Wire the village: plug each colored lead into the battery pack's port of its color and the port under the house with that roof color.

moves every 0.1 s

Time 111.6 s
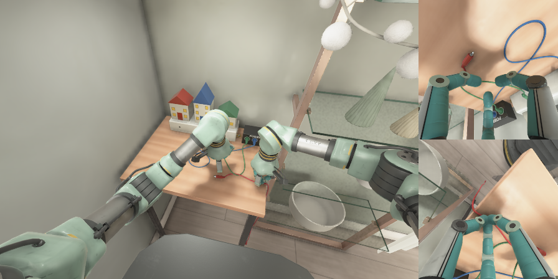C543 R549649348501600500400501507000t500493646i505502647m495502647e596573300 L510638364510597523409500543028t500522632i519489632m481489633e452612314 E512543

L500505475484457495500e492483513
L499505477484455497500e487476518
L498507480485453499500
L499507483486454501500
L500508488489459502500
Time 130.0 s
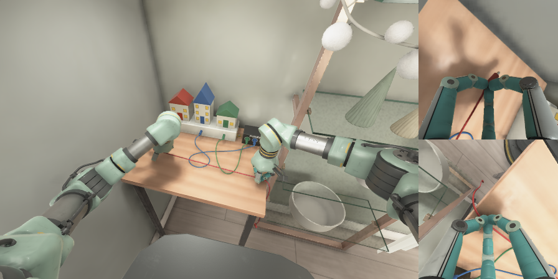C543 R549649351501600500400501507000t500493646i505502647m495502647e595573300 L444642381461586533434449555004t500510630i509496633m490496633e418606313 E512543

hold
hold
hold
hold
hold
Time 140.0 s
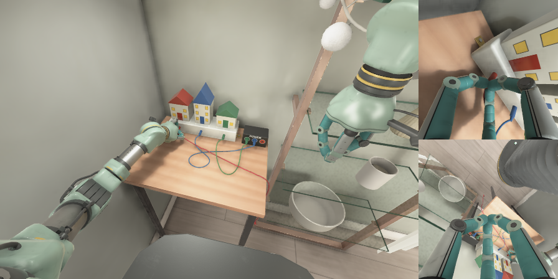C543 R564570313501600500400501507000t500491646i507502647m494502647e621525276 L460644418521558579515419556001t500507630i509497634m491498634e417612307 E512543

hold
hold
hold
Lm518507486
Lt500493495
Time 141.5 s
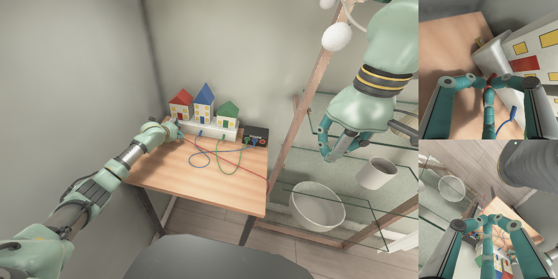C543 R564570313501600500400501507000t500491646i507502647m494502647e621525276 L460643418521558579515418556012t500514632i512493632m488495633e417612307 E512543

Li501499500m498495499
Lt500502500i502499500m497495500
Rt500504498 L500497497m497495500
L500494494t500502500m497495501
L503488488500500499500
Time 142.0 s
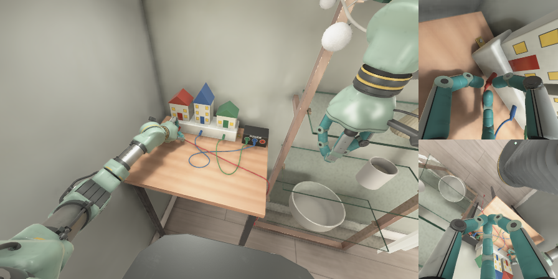C543 R564570313501600500400501507000t500491646i507502647m494502647e621525276 L460643418521558579515419556019t500517632i515491633m484490632e417612307 E512543

L508482482498499497500e498505495
L517479476489497490500m500501501
L525481472479495481500m501503501
L532485470471492476500m502503500
L536489469467490474500
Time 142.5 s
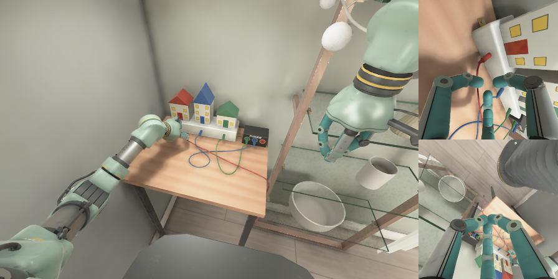C543 R564570313501600500400501507000t500491646i507502647m494502647e621525276 L467637408528568568498430571020t500517632i515491633m484490633e417612308 E512543

L540491468465487476500
L542492467464483478500
L546493466465480482500
L549494465465477486500
L552496464466474489500e541491517
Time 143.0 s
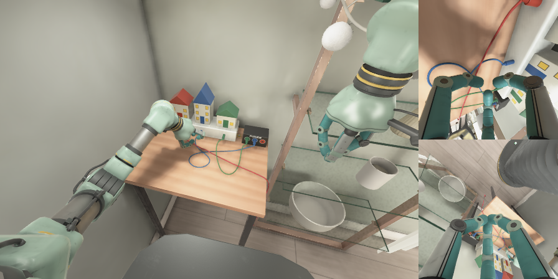C543 R564570313501600500400501507000t500491646i507502647m494502647e621525276 L487635393540584537461480590019t500517632i515491633m485491633e427608315 E512543

L553497464466471492500e544491515
L555498464468469495500
L555498465469467498500
L556500465470466501500
L556501465472464503500
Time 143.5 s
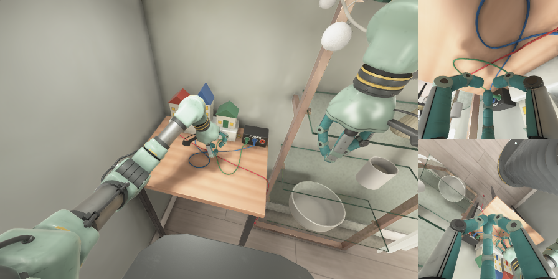C543 R564570313501600500400501507000t500491646i507502647m494502647e621525276 L510635377535593511424522562019t500517632i515491633m485491633e445604320 E512543

L557502466473463504500
L557504467475463505500
L556506468476462505500
L555509469477462505500e554489494
L552511471478461504500
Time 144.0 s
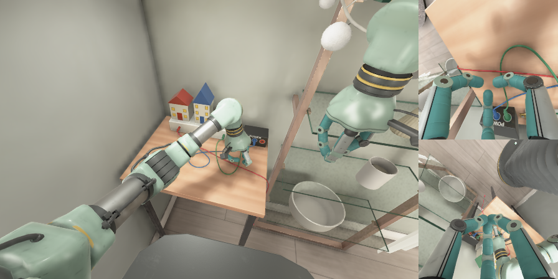C543 R564570313501600500400501507000t500491646i507502647m494502647e621525276 L535637363528596492404528502019t500517632i515491633m485491633e467597321 E512543

L548514473479461503500
L538514479482465501500
L527515484485472500500
L515511491491482499500
L506506495
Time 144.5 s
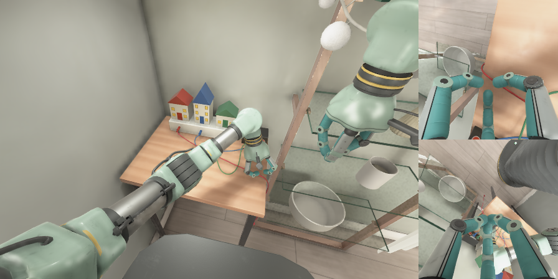C543 R564570313501600500400501507000t500491646i507502647m494502647e620525276 L551644354532593481415519452019t500517632i515491633m485491633e480596317 E512543

L500501498499498500500
hold
hold
hold
hold
hold
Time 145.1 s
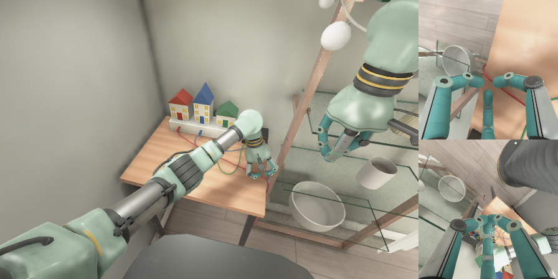C543 R564570313501600500400501507000t500491646i507502647m494502647e620525276 L552645354532593481416518450019t500517632i515491633m485491633e481596317 E512543

L500505500
L501512500
L501517500t500498499i497502498m503502498
L499516499t500497500i497502500m503502500
L499512499t500499500i498502499m502501499
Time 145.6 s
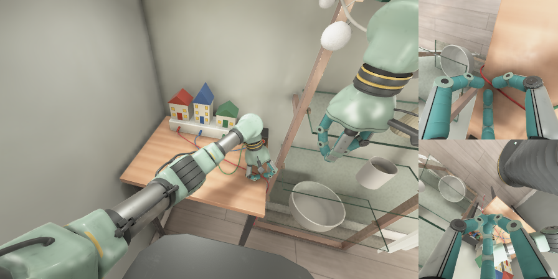C543 R564570313501600500400501507000t500491646i507502647m494502647e620525276 L552650354532593481415518450015t500516632i513492632m487492632e483597316 E512543

L498507499t500497499i496503498m504503498
Lt500500499i499501500m500501500
L498500498t500498499i496502498m503502498
Lt500496498i494503496m505503497
Lt500498500i496502498m503502499
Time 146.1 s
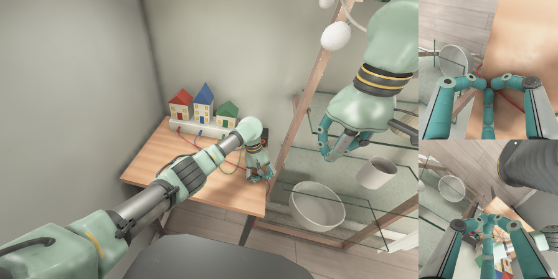C543 R564570313501600500400501507000t500491646i507502647m494502647e620525276 L552652354532593481415519450008t500513631i510494630m490494630e483597316 E512543

Li499501499m501501500
Lt500499501i500501501m500500501
Li499501501
L496496499m501500500
L492492500t500499500
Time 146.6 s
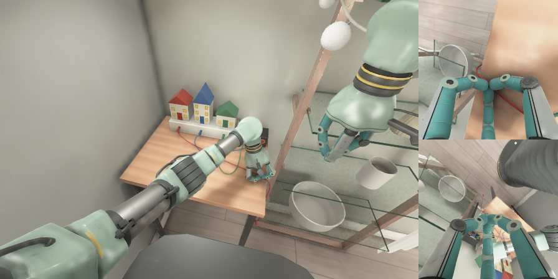C543 R564570313501600500400501507000t500491646i507502647m494502647e620525276 L552652354532593481415519450004t500511631i508495631m492496630e483597316 E512543

L482487503500498501500i498501499m502501500
Rt500503498 L467483506501497503500t500498499
L454483509501495506500i498501499m502501500
L447485510502493508500t500498499i497502498m503501499
Rm504498497 L448489510502492509500t500499502i499500502m500500502
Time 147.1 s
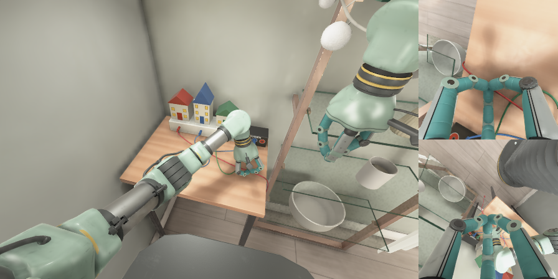C543 R564570313501600500400501507000t500491646i507502647m494502647e620525276 L538647358527595484417515446001t500510631i507496631m493496630e471600319 E512543

L463493506t500497502i498501502m502501502
L481496503i497501502m502501502
L494498500500500501500t500495500i496502500m504502501
L499498499t500497498i496502497m503502498
Rt500504499 Lt500496498i495503497m504502497
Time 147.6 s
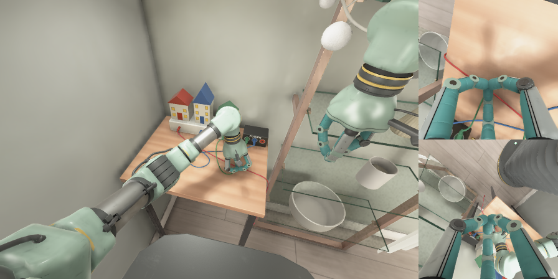C543 R564570313501600500400501507000t500491646i506502647m493502646e621525276 L529645360523596486419511442000t500508634i507496634m494496634e465601320 E512543

Lt500496497i495503496m504503496
L498498499
hold
hold
hold
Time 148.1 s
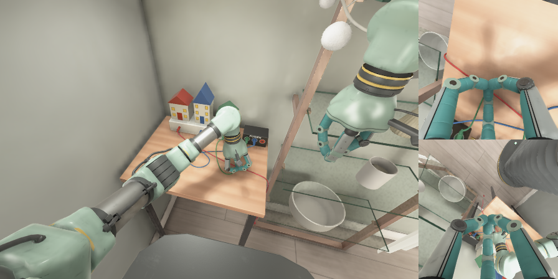C543 R564570313501600500400501507000t500491647i506502647m493503647e621525276 L529645360522596486419511442000t500508634i506496634m494496633e465600320 E512543

hold
hold
hold
hold
Rt500503498
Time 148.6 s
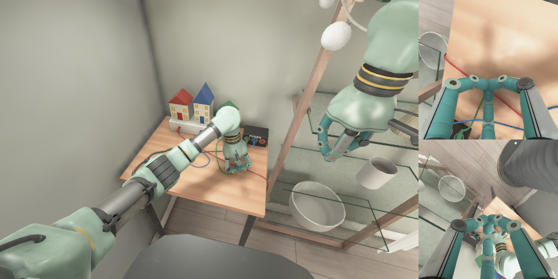C543 R564570313501600500400501507000t500491647i506502647m493503647e621525276 L529645360522596486419511442000t500508634i506496634m494496633e465600320 E512543

hold
Li496503497
Rm505497497
hold
hold
